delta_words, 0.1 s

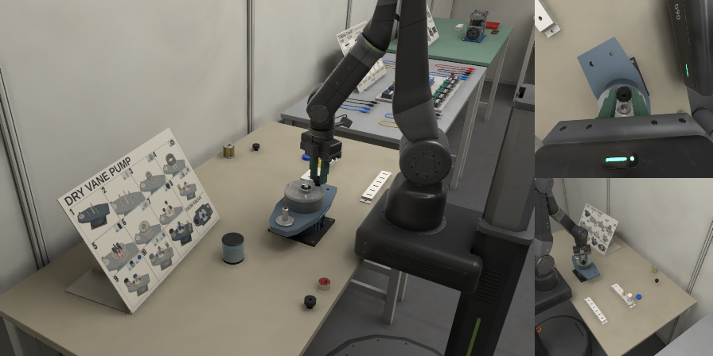R 151 648 1189, 0 100 0, 64 0 -77, 26. Base. Camera 799, 1 48 88, 100 -1 0

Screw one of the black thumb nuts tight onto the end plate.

R right 0 cw 26 close 11 B500500500
